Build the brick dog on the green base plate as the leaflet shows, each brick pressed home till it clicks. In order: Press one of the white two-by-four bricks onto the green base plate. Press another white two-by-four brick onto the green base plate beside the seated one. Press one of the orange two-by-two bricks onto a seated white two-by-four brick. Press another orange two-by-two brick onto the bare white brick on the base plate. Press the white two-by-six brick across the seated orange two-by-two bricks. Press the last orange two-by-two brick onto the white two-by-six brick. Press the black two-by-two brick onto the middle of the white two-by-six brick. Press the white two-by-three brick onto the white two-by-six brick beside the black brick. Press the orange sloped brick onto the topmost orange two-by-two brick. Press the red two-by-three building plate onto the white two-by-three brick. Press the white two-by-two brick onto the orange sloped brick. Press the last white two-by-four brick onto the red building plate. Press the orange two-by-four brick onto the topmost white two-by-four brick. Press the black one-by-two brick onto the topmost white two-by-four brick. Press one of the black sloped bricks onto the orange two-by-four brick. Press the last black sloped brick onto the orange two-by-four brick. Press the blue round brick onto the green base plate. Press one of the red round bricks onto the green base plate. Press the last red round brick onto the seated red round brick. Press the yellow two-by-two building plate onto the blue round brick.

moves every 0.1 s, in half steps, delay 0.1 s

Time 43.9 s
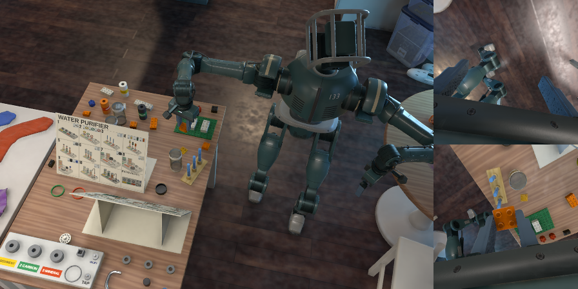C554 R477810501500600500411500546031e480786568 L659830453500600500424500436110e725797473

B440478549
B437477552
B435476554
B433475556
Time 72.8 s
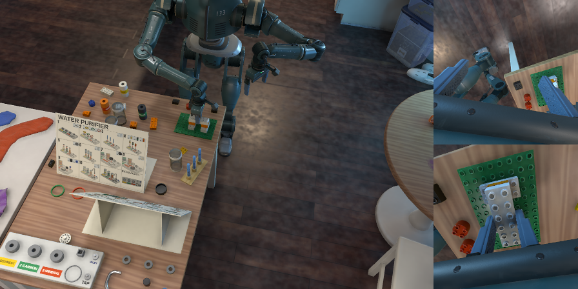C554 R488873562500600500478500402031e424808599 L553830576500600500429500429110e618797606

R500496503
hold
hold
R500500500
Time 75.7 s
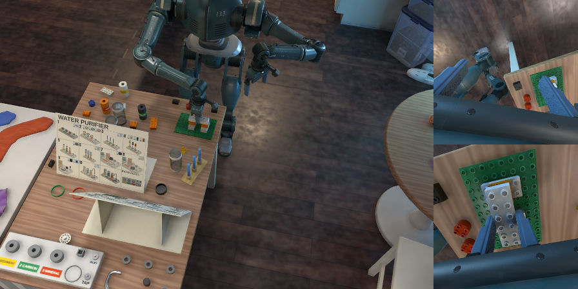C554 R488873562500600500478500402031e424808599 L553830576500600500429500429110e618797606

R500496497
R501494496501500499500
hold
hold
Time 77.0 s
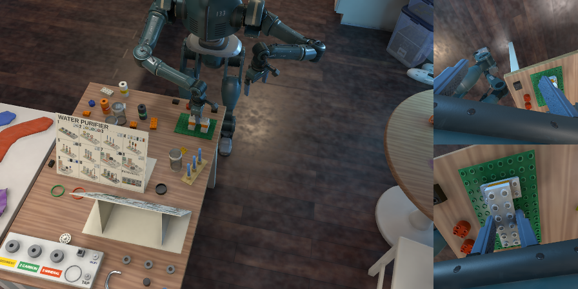C554 R488873562501600501478501402031e424808599 L553830576500600500429500429110e618797606

R499520501
R499524501
R499530501
R499534501
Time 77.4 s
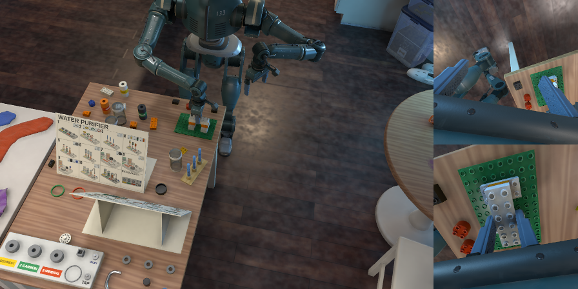C554 R488874562500600500478500402031e424808599 L553830576500600500429500429110e618797606

hold
R499534501
hold
hold
R499534501
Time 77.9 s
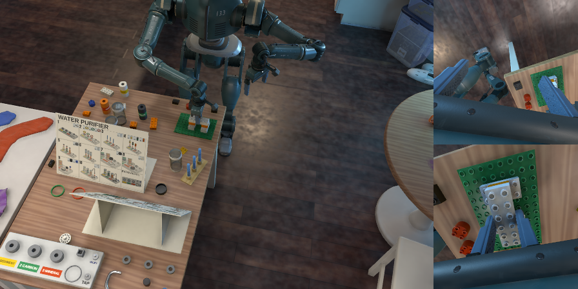C554 R488874562501600500478500402031e424808599 L553830576500600500429500429110e618797606

R497538503
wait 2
R497524503500500500511
R497510503
R499508504
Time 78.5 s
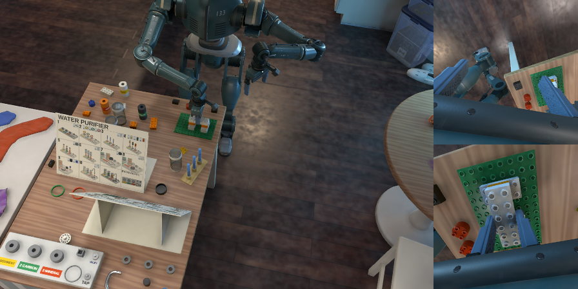C554 R488874562500600500478500402031e424808599 L553830576500600500429500429110e618797606

R501494501
hold
hold
hold
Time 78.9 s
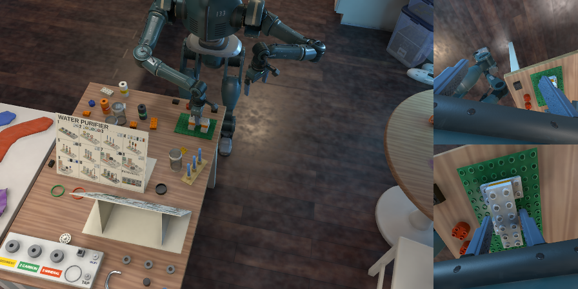C554 R488875562500600500478500402042e424809599 L553830576500600500429500429110e618797606

hold
R500476500500500500506
R496454499501506501500
R474440499501528501500
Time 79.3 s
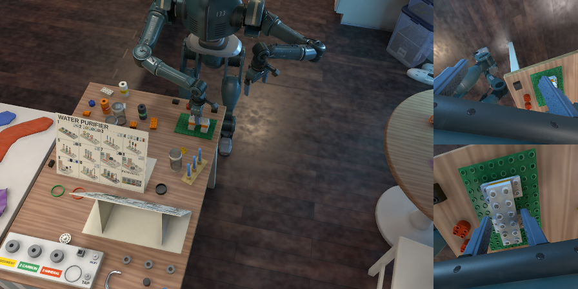C554 R488872562500600500478500403048e423808599 L553830576500600500429500429110e618797606

R450442499500554500500
R432458498499572501500
R425480497500580503500
R422494497500584503500
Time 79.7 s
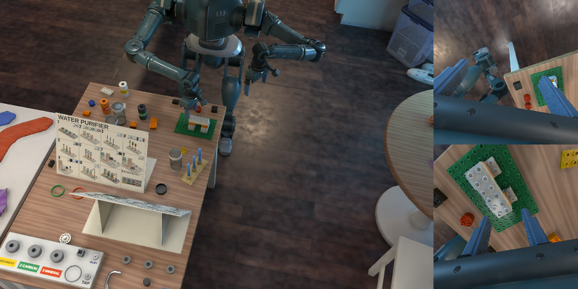C554 R477862562499600500441499419048e415803600 L553830576500600500429500429110e618797606

R419498497500586503500
R421500499497586503500
R422502497497584503500
R422502497497584503500
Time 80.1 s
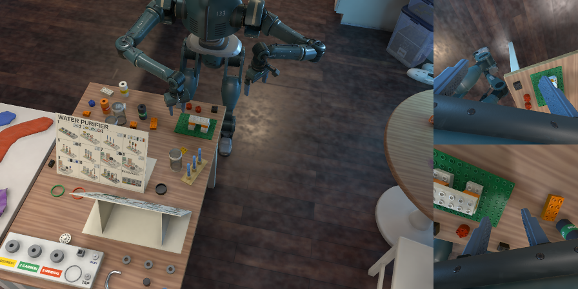C554 R460861561497600500405497469048e404803606 L553830576500600500429500429110e618797606

R420502496497586503500
R419500497496586504500
R422500497495584503500
R422500497495584503500
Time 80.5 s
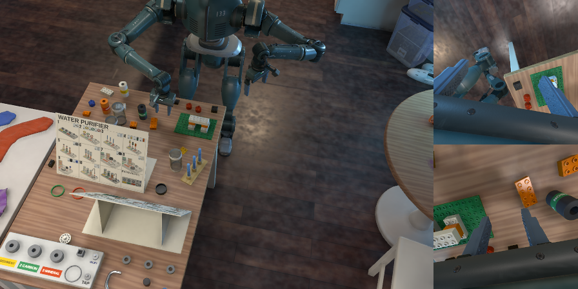C554 R443861561494600500405494530048e395803612 L553830576500600500429500429110e618797606

R422500497495584503500
R419502497493584505500
R422502497493584505500
R422504497492584503500
